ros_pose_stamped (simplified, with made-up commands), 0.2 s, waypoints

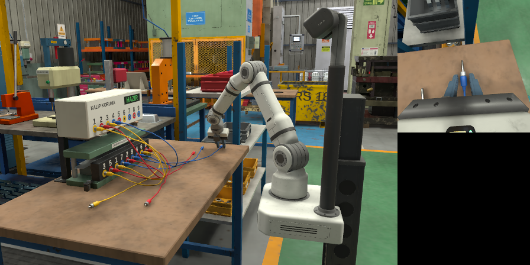R 442 -464 876, -5 -54 -84, -100 10 0, 26. Base. Camera 54 1419 1381, 26 -94 -22, -96 -26 -1
pose: {position: {x: 0.4419, y: -0.4644, z: 0.8755}, orientation: {x: 0.645, y: -0.710, z: 0.190, w: 0.208}}
gripper: {position: 0.0258}
base: {forward: 0.0000, left: 0.0000, turn_left: 0.000}

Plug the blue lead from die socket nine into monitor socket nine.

pose: {position: {x: 0.4419, y: -0.4644, z: 0.8738}, orientation: {x: 0.645, y: -0.710, z: 0.190, w: 0.207}}
base: {forward: 0.0001, left: 0.0000, turn_left: 0.000}
